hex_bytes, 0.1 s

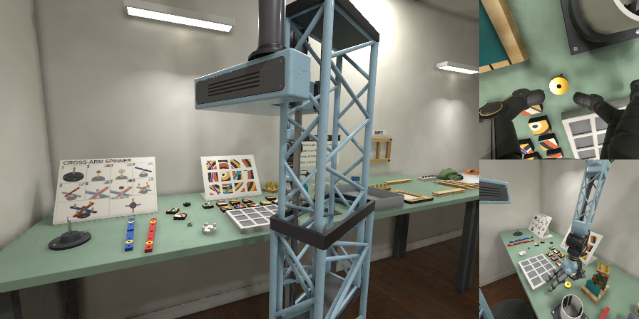R 270 354 1115, 0 100 -2, 5 -2 -100, 48, tips 0 -36 158, 30 125 156, 0 34 160, -30 125 157. Base. Camera 392, 0 12 99, 100 0 0

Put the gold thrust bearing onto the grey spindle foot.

80780787B800800800AF0800800800800800800800800800800800800800800800
